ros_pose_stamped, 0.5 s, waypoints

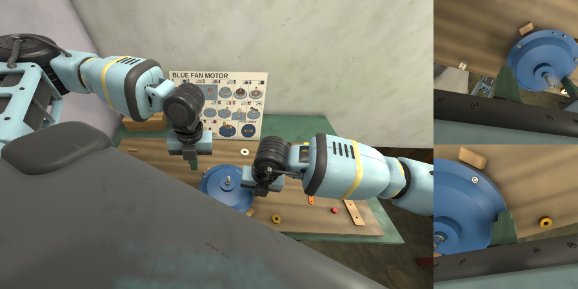R 355 18 77, 0 0 -100, 31 -95 0, 0. L 306 212 170, -9 -4 -99, 48 -87 -1, 0. Base. Camera 114 35 574, 57 30 -77, 46 -89 0
right_pose: {position: {x: 0.3551, y: 0.0183, z: 0.0767}, orientation: {x: 0.987, y: 0.158, z: 0.002, w: 0.002}}
right_gripper: {position: 0.0000}
left_pose: {position: {x: 0.3059, y: 0.2123, z: 0.1701}, orientation: {x: 0.967, y: 0.250, z: -0.050, w: 0.006}}
left_gripper: {position: 0.0000}
base: {forward: 0.0000, left: 0.0000, turn_left: 0.000}

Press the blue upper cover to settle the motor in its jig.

right_pose: {position: {x: 0.3494, y: 0.0198, z: 0.0767}, orientation: {x: 0.987, y: 0.160, z: -0.005, w: 0.000}}
left_pose: {position: {x: 0.2485, y: 0.1639, z: 0.1122}, orientation: {x: 0.966, y: 0.244, z: -0.085, w: 0.015}}
left_gripper: {position: 0.0014}
base: {forward: -0.0001, left: -0.0001, turn_left: 0.000}
